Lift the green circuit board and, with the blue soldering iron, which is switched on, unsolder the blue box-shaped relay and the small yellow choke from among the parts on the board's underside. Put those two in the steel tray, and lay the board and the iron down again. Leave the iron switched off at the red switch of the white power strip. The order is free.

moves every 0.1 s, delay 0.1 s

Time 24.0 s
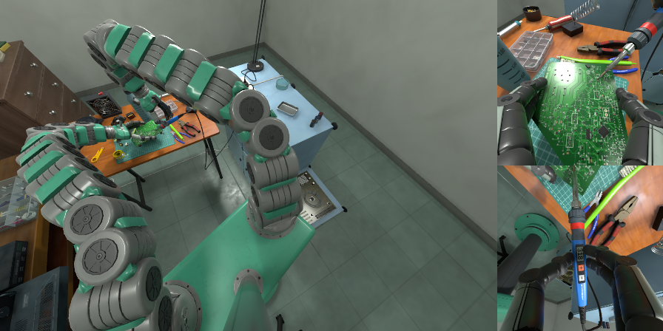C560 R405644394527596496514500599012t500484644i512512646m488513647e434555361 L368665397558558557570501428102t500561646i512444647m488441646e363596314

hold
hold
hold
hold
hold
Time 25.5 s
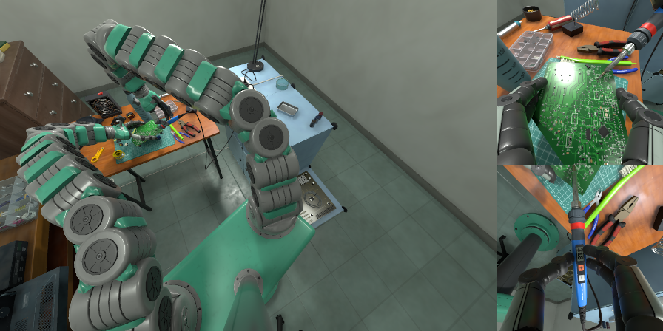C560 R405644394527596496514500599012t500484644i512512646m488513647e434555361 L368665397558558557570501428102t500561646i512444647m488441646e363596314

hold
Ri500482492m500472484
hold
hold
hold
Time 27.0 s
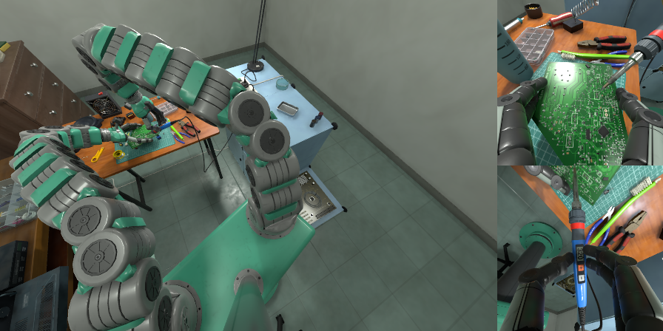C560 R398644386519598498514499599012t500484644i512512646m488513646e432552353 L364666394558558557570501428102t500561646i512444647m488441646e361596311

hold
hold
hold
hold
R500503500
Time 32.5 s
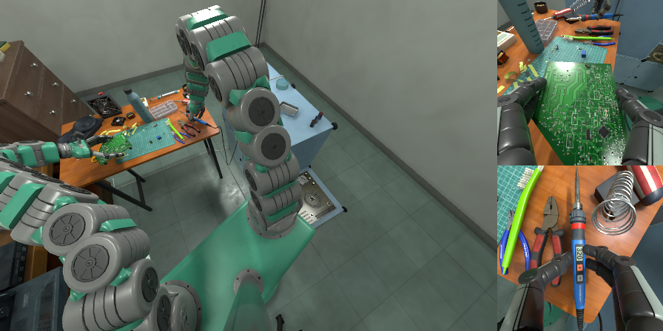C560 R426672426469593518551501586012t500483645i512511646m488512646e467556381 L342657365558558557569501428102t500561646i512444646m488441646e347590291

R498512502t500521491i500488495m500479489 L498499497
R500508501t500507498i500496499m500492497
R500503500t500499500i500501500m500501500
Rt500499500m500501500
Rt500499499i500502500m500502499
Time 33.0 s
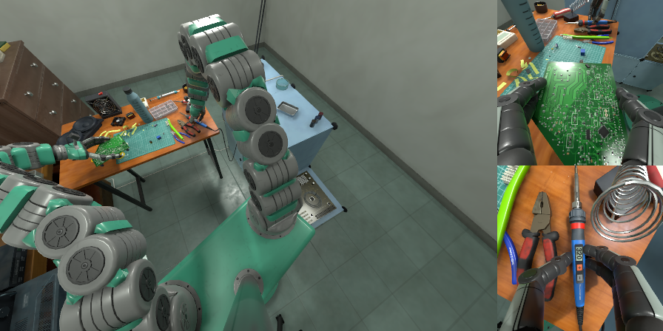C560 R425675427469593519551500586015t500481646i512512646m488514646e466559382 L341657364558558557569501428102t500561646i512444646m488441646e346590290

Rt500498499i500503500m500502499
Rt500495499i500508500m500507499
Rt500493500i500513500m500509500
Rt500495500i500510500m500507501
Rt500499500i500505500m500504501
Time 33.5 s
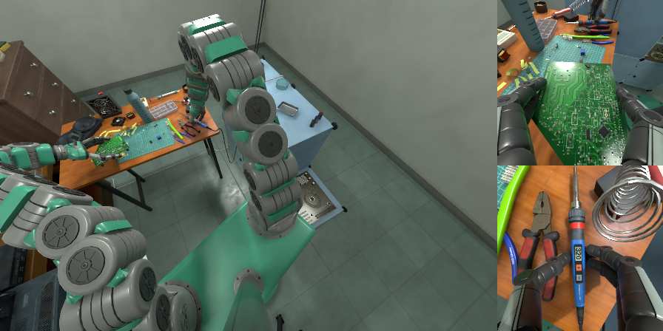C560 R425676427469593519551500586029t500475645i512521646m488521645e466559382 L341657364558558557569501428102t500561646i512444646m488441646e346590290

Rt500501501
hold
Rm500502501
Ri500500501
hold
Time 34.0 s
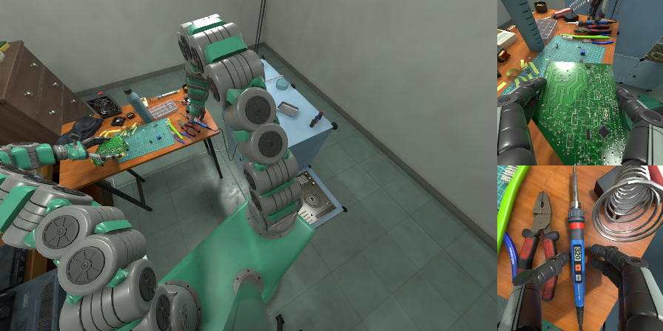C560 R425676427469593519551500586031t500475646i512524646m488523646e466559382 L341657364558558557569501428102t500561646i512444646m488441646e346590290

Lt500466499i500519501
Rm500502501
hold
R502495499
R506485497
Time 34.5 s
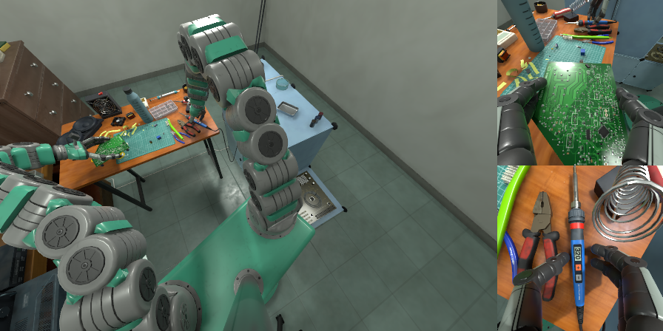C560 R425675427469593519551500586032t500475646i512524647m488524647e466558382 L341657364558558557569501428102t500561646i512444646m488441646e346590290

R503474491501499501500t500505500i500494500m500495500
R495467484504499503500t500508497i500493498m500493498 L500500500
R482472476507499504500t500503500i500497500m500497500
R468487469509498505500t500506499i500496499m500495499
R457495468511498505500t500513496i500490497m500489497
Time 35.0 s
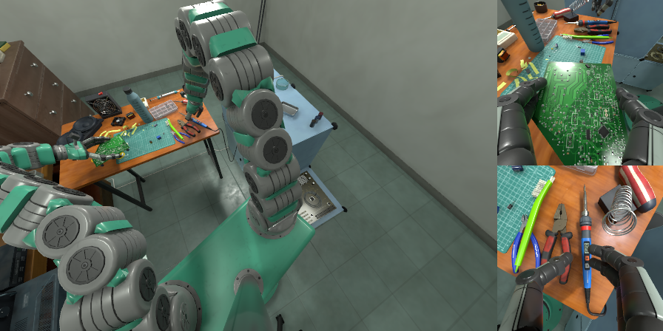C560 R422663419464590525550496586022t500481645i512519646m488520646e468548371 L341657364558558557569501428102t500561646i512444646m488441646e346590290

R454500467511498506500t500502499i500498499m500497499
R455500467511498506500t500496501i500502501m500502501
R455500467512498506500i500505502
R455500466512498506500t500495502
R455500466512498507500e482520485
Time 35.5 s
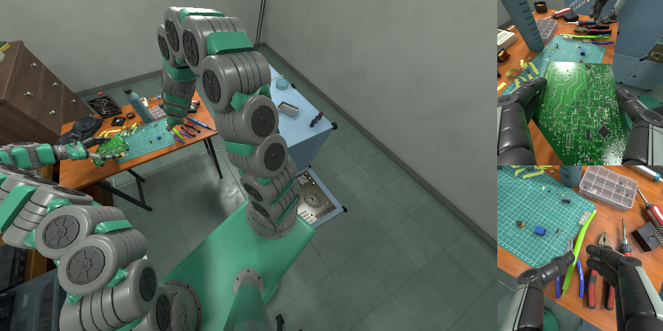C560 R398662402454579541548483586019t500482645i512518646m488518647e458553360 L341657364558558557569501428102t500561646i512444646m488441646e346590290

R455500467512498507500e479522484
R455500467512498507500e474522480
R458502470511498506500e471522478
R463504475509498505500
R474507485507499504500
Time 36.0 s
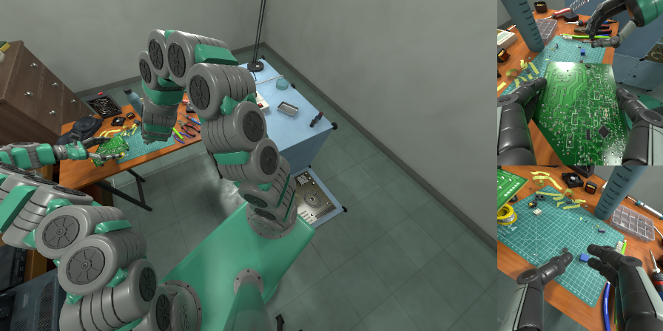C560 R375662386445565553547472584021t500481645i512518646m488519647e444564349 L341657364558559557569501428102t500561646i512444646m488441646e346590290

R486509497
R495510502
hold
hold
R501500501
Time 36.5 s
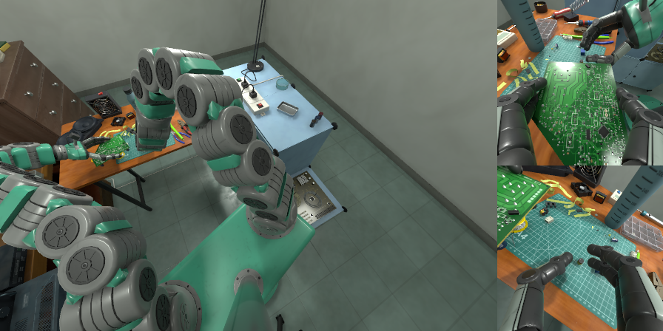C560 R370666384443560556547469582021t500481645i512518646m488519647e441568349 L341657364558558557569501428102t500561646i512444646m488441646e346590290

hold
R500500501
hold
hold
hold
R499508505
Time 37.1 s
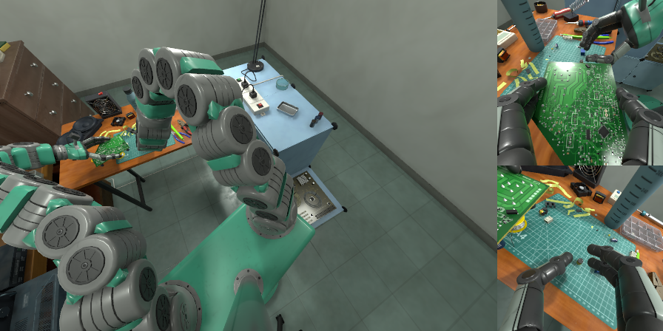C560 R370666384443560556547469582021t500481645i512518646m488519647e441568349 L341657364558558557569501428102t500561646i512444646m488441646e346590290

R497515509
R497518509
R498516506
R499514504
R500511502
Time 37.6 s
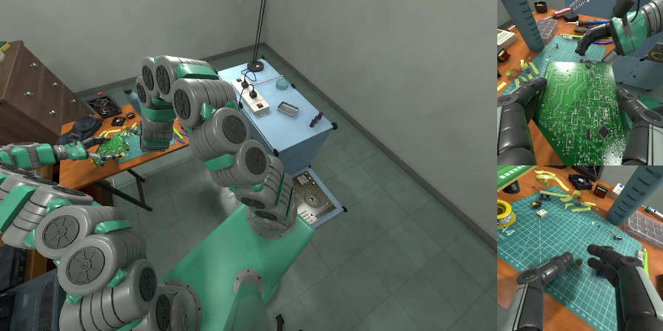C560 R368674388443560556548469582021t500481645i512518646m488519647e439576352 L341657364558559557569501428102t500561646i512444646m488441646e346590290

R500507500
hold
hold
Rt500503500i500497500m500497500
Rt500505500i500495500m500494500
hold
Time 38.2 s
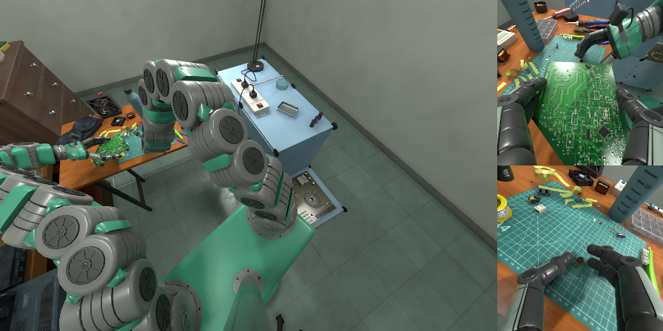C560 R368675388443560556547469582016t500483645i512516647m488517647e439577352 L341657364558558557569501428102t500561646i512444646m488441646e346590290

Rt500505500i500495500m500494500
Rt500505500i500495500m500494500
Rt500505500i500495500m500494500
Rt500500499i500495500m500499499
Rt500499500i500495500
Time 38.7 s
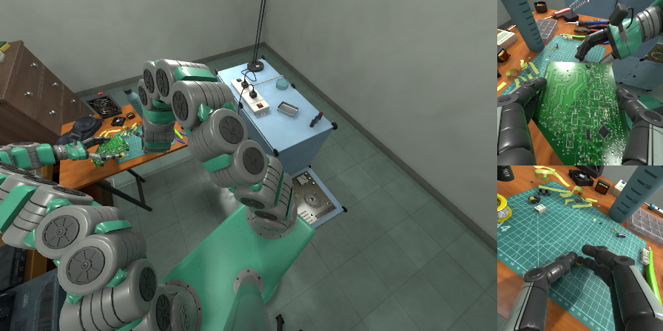C560 R368675388443560556547469582005t500488646i512509647m488511648e439577352 L341657364558558557569501428102t500561646i512444646m488441646e346590290

Ri500495500
Rt500504499i500499499m500496499
Rt500508497i500497498m500493498
Rt500512495i500495497m500491497
Rm500490496
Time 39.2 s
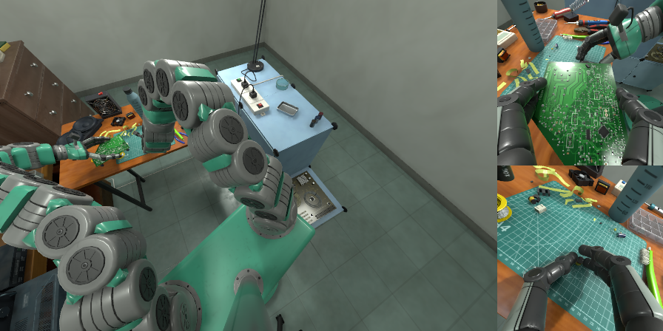C560 R368675388443560556547469582001t500490645i512504645m488511647e438577352 L341657364558558557569501428102t500561646i512444646m488441646e346590290

hold
Rm500489496
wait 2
R501489500
R504479501
R512475503500501500500
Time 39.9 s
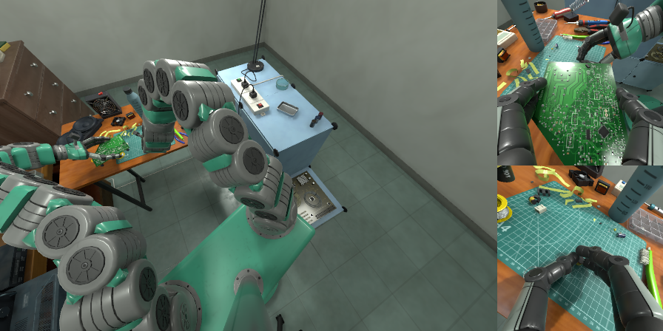C560 R369672388443560556548469582000t500490645i512502644m488511647e440574352 L341657364558558557569501428102t500561646i512444646m488441646e346590290

R522477506499502500500
R534479510498504500500
R544482514497505500500
R549484515497505499500
R549483516497505499500
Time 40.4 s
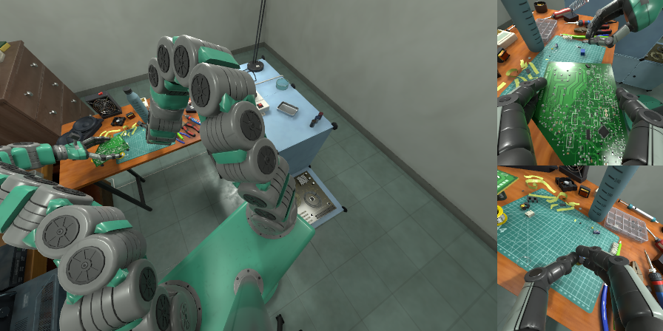C560 R385662392446562557552471580000t500490645i512502644m488511647e458563357 L341657364558558557569501428102t500561646i512444646m488441646e346590290

R551484516497506499500
R551483516497506499500
R550483517497506499500
R550485516497506499500
R551484515497506500500
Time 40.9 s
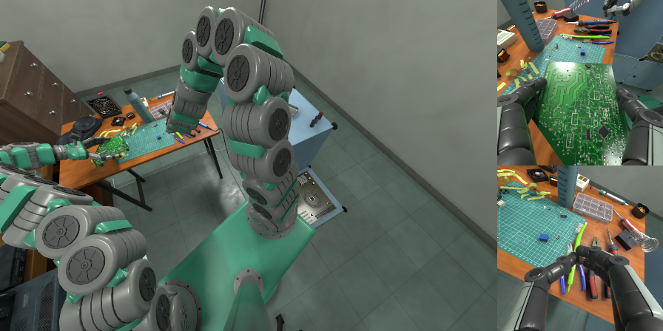C560 R411653400452565559559474576000t500490645i512502644m488511647e481553361 L341657364558558557569501428102t500561646i512444646m488441646e346590290

R550484515497506499500
R543486513497505499500
R536488511497504499500
R532489511498504500500e510478488
R527491509498503500500e490475480
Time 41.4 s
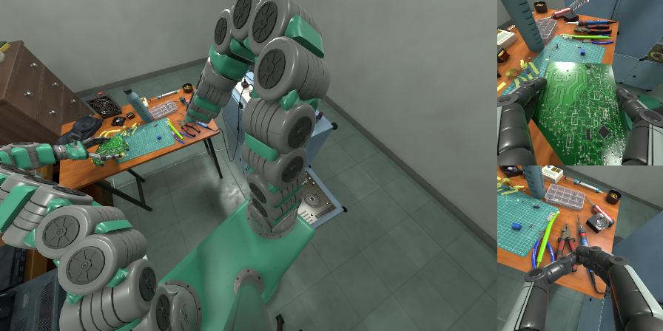C560 R434646406458568560566477572000t500490645i512502644m488511647e497544359 L341657364558558557569501428102t500561646i512444646m488441646e346590290

R523493507498503499500e478476476
R520493507e474481475
R519493507499502499500e474486475
R520493507499503499500e487490483
R528491508498504499500e509490492
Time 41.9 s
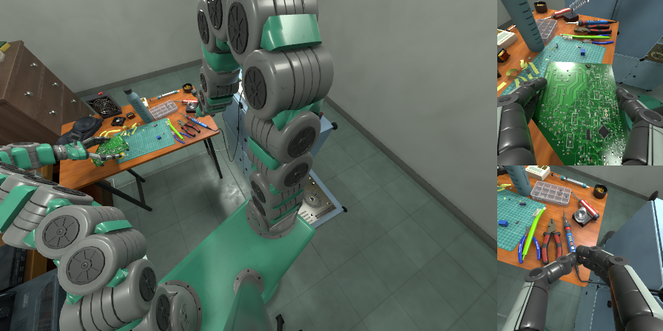C560 R445642410460569560568479570000t500490645i512502644m488511647e488535348 L341657364558558557569501428102t500561646i512444646m488441646e346590290

R540488511497505499500e528487498
R548485513497506499500e539486499
R550484514498506499500e544487500
R550483514498506499500e546488499
R550483515497506500500e546489499
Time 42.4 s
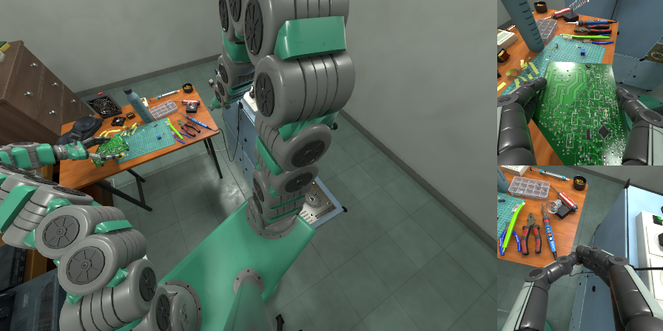C560 R468635416466572561574481564000t500490645i512502644m488511647e509528348 L341657364558558557569501428102t500561646i512444646m488441646e346590290

R550485514497505499500
R551486513497505499500
R551487511497506499500
R552488510497507499500
R553491507497507499500
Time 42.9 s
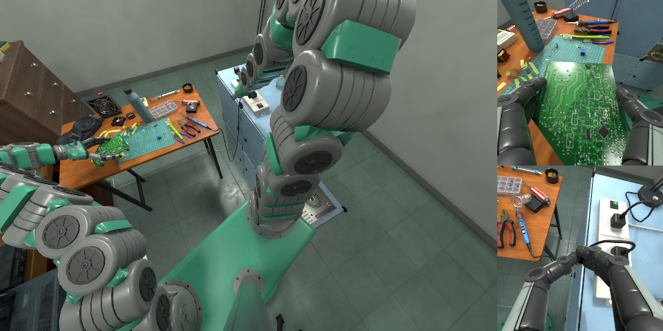C560 R495627423472575560580484557000t500490645i512502644m488511647e532525345 L341657364558558557569501428102t500561646i512444646m488441646e346590290

R554494505497508499500
R553498500496508499500
R553500498496509499500
R553503496495509499500
R553505494495510499500
